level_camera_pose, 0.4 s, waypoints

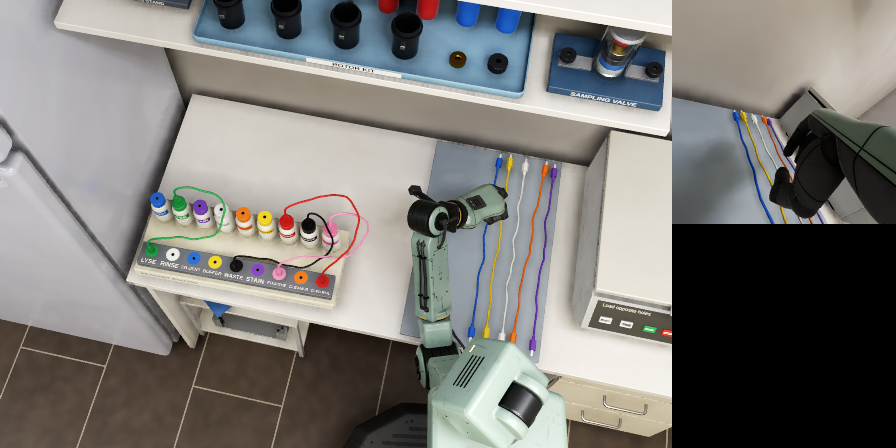R 330 1678 774, 29 95 8, 83 -29 47, 10, tips 22 36 129, 24 77 131, 8 52 89, -13 48 80. Base. Camera 2530, -2 91 41, 100 2 0
R582919444529595508583471547010t500500500i500500500m500500500r500500500 B500500500

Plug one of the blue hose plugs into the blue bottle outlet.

R590920462511597521599487505009
